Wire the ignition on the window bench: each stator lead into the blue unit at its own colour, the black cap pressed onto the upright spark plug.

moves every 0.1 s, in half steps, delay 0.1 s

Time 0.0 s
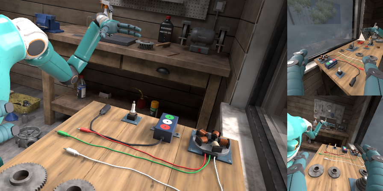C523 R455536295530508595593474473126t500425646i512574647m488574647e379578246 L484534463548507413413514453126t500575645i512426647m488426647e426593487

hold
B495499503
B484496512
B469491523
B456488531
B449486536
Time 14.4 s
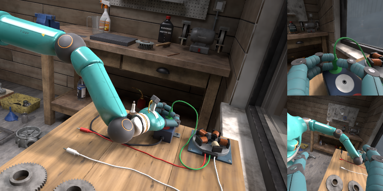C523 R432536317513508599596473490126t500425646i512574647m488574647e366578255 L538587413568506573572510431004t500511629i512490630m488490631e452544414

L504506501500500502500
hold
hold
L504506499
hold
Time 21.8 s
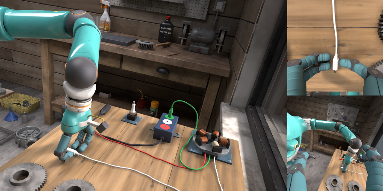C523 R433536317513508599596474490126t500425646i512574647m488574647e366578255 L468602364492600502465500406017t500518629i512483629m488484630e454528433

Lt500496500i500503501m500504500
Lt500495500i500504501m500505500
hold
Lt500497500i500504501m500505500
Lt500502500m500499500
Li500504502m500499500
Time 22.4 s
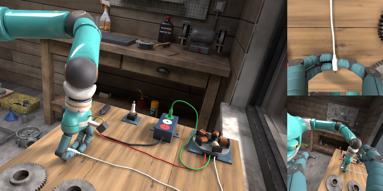C523 R433536317513508599596474490126t500425646i512574647m488574647e366578255 L469602364492600502465500406009t500513629i512487629m488488631e454528433

Li500504501
Lt500501501
Li500504501
Lt500498500i500499501m500501499
Lt500496499i500501500m500503499
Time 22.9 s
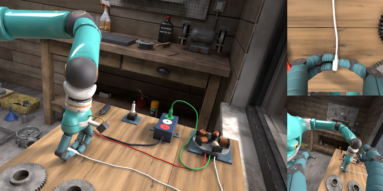C523 R433536317513508599596474490126t500425646i512574647m488574647e366578255 L469602364493600503465500406009t500515629i512491630m488487631e454528433

Lt500494497i500502498m500505497
Lt500494497i500504498
Lm500505498
hold
hold
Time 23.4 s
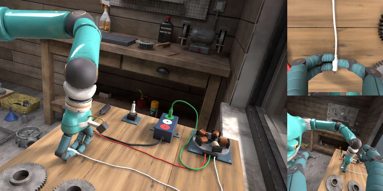C523 R433536317513508599596474490126t500425646i512574647m488574647e366578255 L469602364492600502465500406006t500513628i512491629m488489630e454528433

L502478502507498495500t500491496i500507498m500508497e496476490
L507454505514494485500t500486492i500511495m500512494
L511440506516488477500t500486491i500512494m500512493
L516440509515486471500t500485491m500513493
L523440514513484469500i500512494
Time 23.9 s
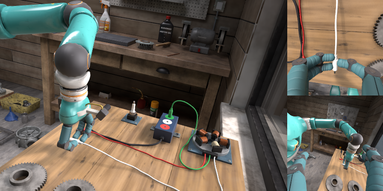C523 R433536317513508599596474490126t500425646i512574647m488574647e366578255 L471592366505599512472513405004t500512628i512492629m488489630e453521430

L529438517511484468500
L536436522509484468500i500513493
L543436527506484466500
L552438532504484467500
L557440535504484467500e486464513
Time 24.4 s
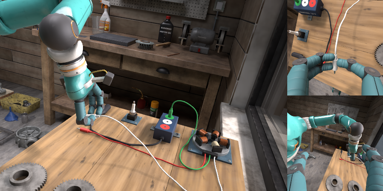C523 R433536317513508599596474490126t500425646i512574647m488574647e366578255 L481575372532592523493526404004t500511628i512492630m488489631e450509430

L561444538504484467500
L564450540502484465500
L566460541502484465500
L568466541502484467500
L568474541502484467500
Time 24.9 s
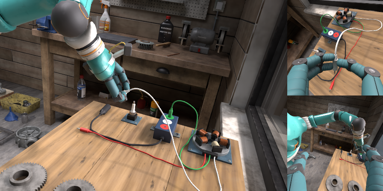C523 R433536317513508599596474490126t500425646i512574647m488574647e366578255 L499561383555577532517528405004t500511628i512492630m488489631e447503435

L568484539502484465500
L565496538502484465500
L561504536504484467500
L559512535504484467500
L556518531504484467500
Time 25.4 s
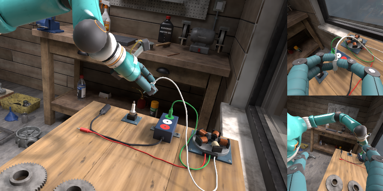C523 R433536317513508599596474490126t500425646i512574647m488574647e366578255 L518558394570556545540522411004t500511628i512492630m488489631e448505435

L551524528506484466500
L545530527507484468500
L541538523507482468500
L536542518509482468500
L529544513511482470500
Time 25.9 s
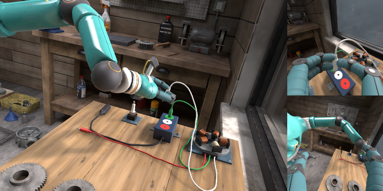C523 R433536317513508599596474490126t500425646i512574647m488574647e366578255 L531566402574530560559511420004t500511628i512492630m488489631e452516427

L524546512511482472500
L517548507510484476500
L509544503507488483500
L502526502505494491500
L500508500
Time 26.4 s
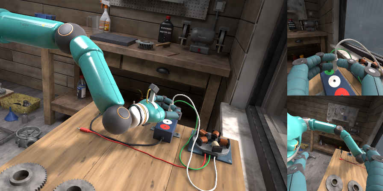C523 R433536317513508599596474490126t500425646i512574647m488574647e366578255 L536577405569508572572504431004t500511628i512492630m488489631e452536413

hold
hold
L500516500
L500530500
L500530500
L500522500
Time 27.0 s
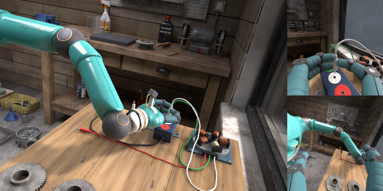C523 R433536317513508599596474490126t500425646i512574647m488574647e366578255 L536581405569508572572504431004t500511628i512492630m488489631e452540411

L500518500
L500516500
hold
L500510500
hold
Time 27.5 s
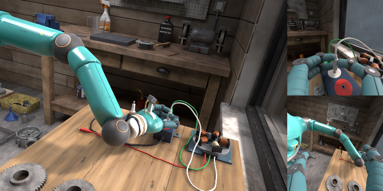C523 R433536317513508599596474490126t500425646i512574647m488574647e366578255 L536584405569507572572504431004t500511628i512492630m488489631e451543410

hold
L498520500t500485490m500514492
L498530498
L498532498
L498540498
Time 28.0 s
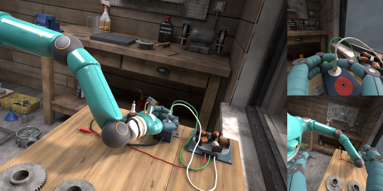C523 R432536317513508599596473490126t500425646i512574647m488574647e366578255 L536586405569507572572503431004t500511628i512491630m488489631e451545410

L498538498
hold
L500532498499502504500
hold
L500528498
L500512500
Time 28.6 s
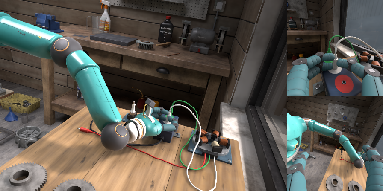C523 R432536317513508599596473490126t500425646i512574647m488574647e366578255 L535587405569506572572502431004t500511628i512491630m488489631e451546409

L498496500
L498492500
hold
hold
hold
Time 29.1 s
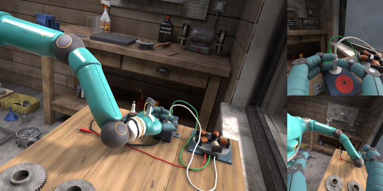C523 R433536317513508599596474490126t500425646i512574647m488574647e366578255 L535587405569508572572504430004t500511629i512491630m488490631e451544411

Li500514492m500514492
Lt500489493i500509495m500509494
Lt500499498i500498498m500500498
Lt500507501i500491500m500493499
Lt500508501i500490500m500492500
Lt500508501m500492500
L500506500t500504501i500496501m500496501
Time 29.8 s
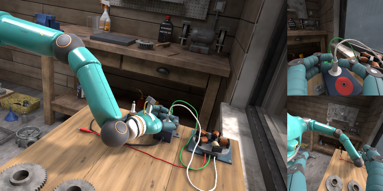C523 R433536317513508599596474490126t500425646i512574647m488574647e366578255 L535585405569507572572503431014t500516629i512485630m488485630e451543411

Lt500501500i500499500m500499500
Lt500499500m500501500
hold
hold
L490500488
L478496477
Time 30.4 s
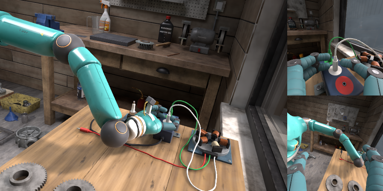C523 R433536317513508599596474490126t500425646i512574647m488574647e366578255 L534586404569508572572504430020t500519630i512482630m488482630e451543410

L469484473493494505500
L465474475486488513500
L466472479481486518500
L467480483477482520500
L463482486475480519500t500498499i500502500m500502500
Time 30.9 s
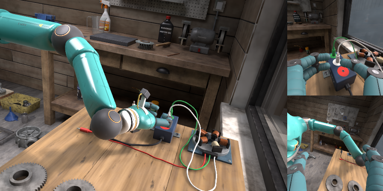C523 R433536317513508599596474490126t500425646i512574647m488574647e366578255 L526581398561523576577503436020t500519630i512482630m488482630e451537409

L461486486472478517500t500500499i500500501m500500501
L460488489472478517500t500497498i500502499m500502499
L458490491474476517500t500500501i500501500m500501500e496474501
L458490491476474514500t500500501e493470493
L458494491476474512500e493468495
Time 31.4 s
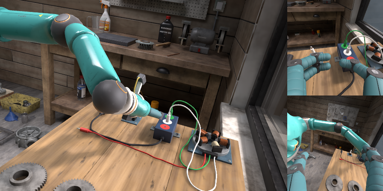C523 R433536317513508599596474490126t500425646i512574647m488574647e366578255 L514578395539551577588503453017t500517629i512483630m488483630e451530410

L458496493473474511500e498468498
L461498495475472508500m500499500e495468505
Re502498500 L461496495475470506500e495468505
Re500502500 L461500495477470506500e495470509
L465496496476470504500e496470515
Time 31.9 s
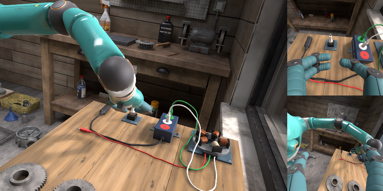C523 R433536317513508599596474490126t500425646i512574647m488574647e366578255 L502578393515571569597502478018t500518630i512483630m488483631e449521410

L465502496476470504500
L467502498478468502500
L467504499478468502500
L467504499478468500500
L469504499479468497500
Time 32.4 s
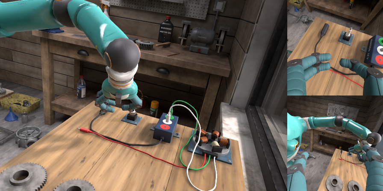C523 R433536317513508599596474490126t500425646i512574647m488574647e366578255 L491578391494585552600501510018t500518630i512483630m488483631e450515419

L471504497481468497500
L473504498481468497500
L476504500481466495500
L476504500483466493500
L476506500485466493500
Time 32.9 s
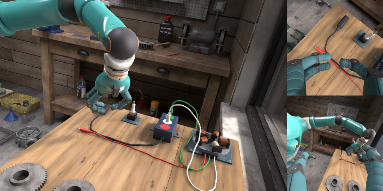C523 R433536317513508599596474490126t500425646i512574647m488574647e366578255 L484580390485593533592501540018t500518630i512483630m488483631e451513432

L478506500485466493500
L480506499484466491500
L482506499484468491500
L482506499486466490500e491486540
L482506501488466490500
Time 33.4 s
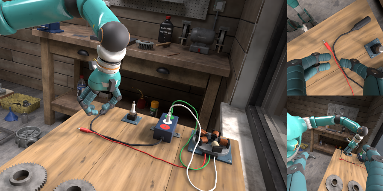C523 R433536317513508599596474490126t500425646i512574647m488574647e366578255 L479581390486598516576501564018t500518630i512483630m488483631e450511442

L484506501488466488500
L486508500490466488500
L486508500490466488500
L488506500492466487500
L490506500491466485500
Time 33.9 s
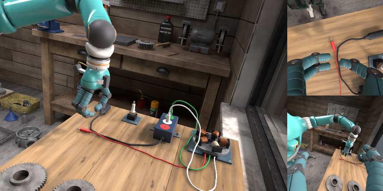C523 R433536317513508599596474490126t500425646i512574647m488574647e366578255 L475583389494600503551500586018t500518630i512483630m488483631e447509452

L492508499493466485500
L490512502494466487500
L492514501496468487500
L496510501498480490500
hold
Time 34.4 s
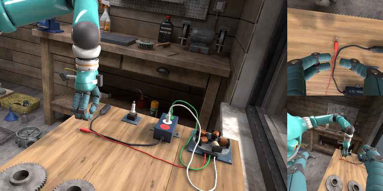C523 R433536317513508599596474490126t500425646i512574647m488574647e366578255 L473586389508600498523500597018t500518630i512483630m488483631e444507458

hold
hold
L490520504
L481542505
L479550506498500500500e503510504
L481548505498502500500
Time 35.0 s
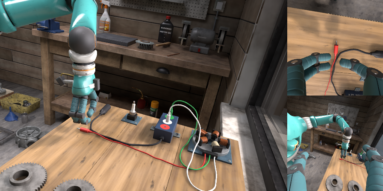C523 R433536317513508599596474490126t500425646i512574647m488574647e366578255 L470591390509600498522500598018t500518630i512483630m488483631e445508458

L487538504
L492530503
L498524502
L500520500
L500512500
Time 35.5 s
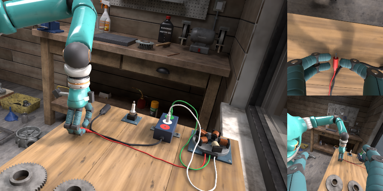C523 R433536317513508599596474490126t500425646i512574647m488574647e367578255 L467601391508600498523500597018t500518630i512483630m488483631e446511458

Li500499501
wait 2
Lt500496500i500503501m500505500
hold
Lt500496500i500504501m500505500
Lt500497501i500503502m500505500
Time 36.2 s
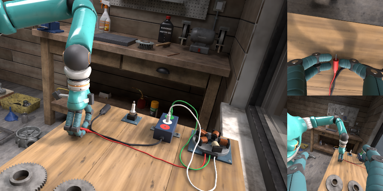C523 R433536317513508599596474490126t500425646i512574647m488574647e366578255 L467602391508600497523501597011t500515629i512486629m488486631e446512458

L500504502t500497501i500503502m500505500
Lt500502501i500504502m500500499
Li500504501m500499499
Li500504501
Lt500498499i500499500m500503499
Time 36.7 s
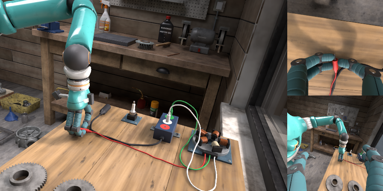C523 R433536317513508599596474490126t500425646i512574647m488574647e366578255 L467602390508600497523501597008t500514629i512490630m488488631e446512458

Lt500495498i500500499m500505499
Lt500492497i500502499m500507498
Lt500494497i500503499m500505498
Lm500505497
Lm500506497
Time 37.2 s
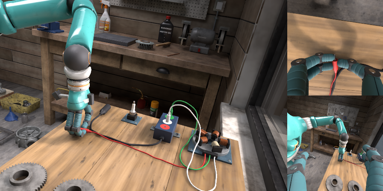C523 R433536317513508599596474490126t500425646i512574647m488574647e366578255 L467602391508600497523501597005t500512629i512491629m488489631e446512458

hold
hold
L504480501503510504500t500491495i500506497m500509495
L509458503503522508500t500486492i500511495m500513493
L510452500502530512500t500486491m500513492
L512460500504534513500t500486491i500511495m500514492
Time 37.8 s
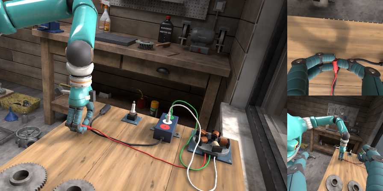C523 R433536317513508599596474490126t500425646i512574647m488574647e367578255 L468597391505600498531500595004t500511628i512491629m488490630e446511459

L512468500506536511500
L512472500506536511500
L514474500508536511500t500485490m500514492
L514474500508536511500
L516472499508534511500e505492471
